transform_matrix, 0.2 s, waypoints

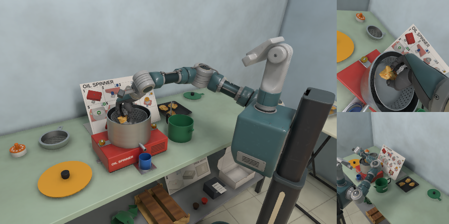R 580 201 981, 0 -1 -100, 100 -5 0, 26, tips 15 25 125, 23 67 125, 7 66 126, -10 41 65, -21 39 58. Base. Camera -85 820 1488, 50 -73 -46, -80 -59 6
matrix: 0.048 0.999 -0.004 0.580 0.999 -0.048 -0.006 0.201 -0.006 -0.003 -1.000 0.981; gripper: 0.026; thumb: 0.015 0.025 0.125; index: 0.023 0.067 0.125; middle: 0.007 0.066 0.126; ring: -0.010 0.041 0.065; little: -0.021 0.039 0.058
base: 0.000 0.000 0.000

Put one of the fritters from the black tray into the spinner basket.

matrix: 0.049 0.999 -0.004 0.580 0.999 -0.049 -0.006 0.200 -0.006 -0.003 -1.000 0.980; gripper: 0.024; thumb: 0.015 0.027 0.124; index: 0.023 0.066 0.125; middle: 0.007 0.065 0.125
